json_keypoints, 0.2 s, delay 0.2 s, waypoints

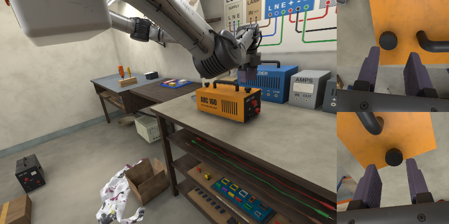R 611 -138 191, 0 0 -100, 98 -18 0, 36. L 590 90 191, 0 0 -100, -16 -99 0, 36. Base. Camera -65 -604 395, 46 81 -37, 83 -54 -16
{"right": {"points": [611.0, -137.6, 311.5, 582.9, -132.9, 191.5, 638.4, -143.2, 191.4]}, "left": {"points": [589.9, 89.5, 311.5, 585.3, 62.0, 191.4, 594.1, 117.4, 191.5]}, "base": [0.0, 0.0, 0.000]}

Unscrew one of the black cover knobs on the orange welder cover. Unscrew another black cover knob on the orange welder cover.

{"right": {"points": [610.5, -138.5, 311.0, 582.7, -133.7, 190.9, 638.3, -143.9, 191.0]}, "left": {"points": [598.1, 95.8, 311.5, 588.1, 69.9, 191.4, 607.8, 122.4, 191.6]}, "base": [0.0, 0.5, 0.000]}
